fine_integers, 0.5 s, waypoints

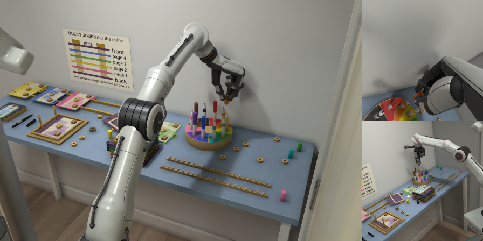R 777 259 176, 4 -4 -100, 93 -35 5, 4, tips 22 53 177, 34 80 178, 9 77 178, -14 60 80, -31 59 72. Base. Camera -168 -559 811, 56 65 -52, 75 -66 0
77668,25859,17565,25418,17590,166,391,2205,5325,17657,3431,8022,17831,858,7670,17820,-1408,5967,7953,-3117,5902,7197,0,0,0

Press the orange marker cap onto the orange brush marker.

76990,26653,17095,25456,17652,111,0,2241,6515,17308,3233,7329,17632,818,7009,17529,-1511,6147,7869,-3033,5857,7244,-30,26,2
